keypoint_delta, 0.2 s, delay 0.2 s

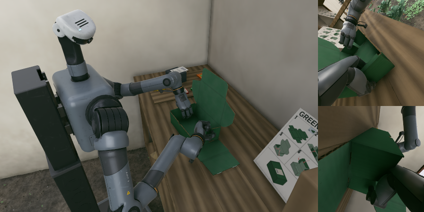R 218 723 806, 87 30 39, -36 -16 92, 0, tips 18 36 108, 24 50 109, 6 45 63, -14 43 57. L 93 766 994, 11 98 19, -39 -13 91, 4, tips 16 -38 121, 25 -58 123, 6 -58 123, -14 -59 120. Base. Camera 1613, -4 57 82, 100 6 0

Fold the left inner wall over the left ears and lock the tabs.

R499511500501492501501492501t503519488i499482485m500500500r500500500 L492498522520506456515498463t504474488i499514495m500505498r500501500 B500500500
